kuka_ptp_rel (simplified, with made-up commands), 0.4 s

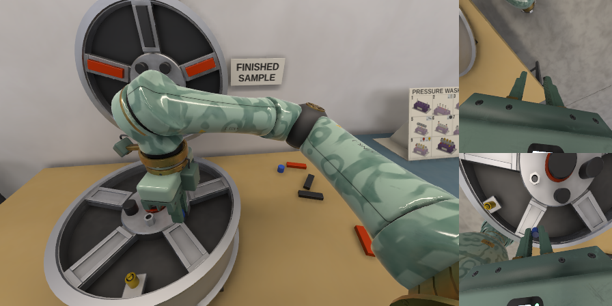R joints 104 26 -74 114 147 -133 -94, 426 -79 239, 0 0 -100, 79 -62 0, 14. L joints 149 85 -115 117 157 -138 102, 385 423 269, -1 0 -100, -28 96 0, 35. Torso joints 235. Base. Head -32 34. Camera 187 -46 527, 71 -44 -56, -52 -85 0

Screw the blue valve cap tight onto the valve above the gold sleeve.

R: PTP_REL {A1 -1.18, A2 -14.54, A3 -0.16, A4 -4.73, A5 -1.84, A6 -0.84, A7 -4.70}
R: GRIP(0.0)
L: PTP_REL {A1 -0.11, A2 -0.05, A3 -0.03, A4 0.02, A5 -0.17, A6 0.18, A7 -0.10}
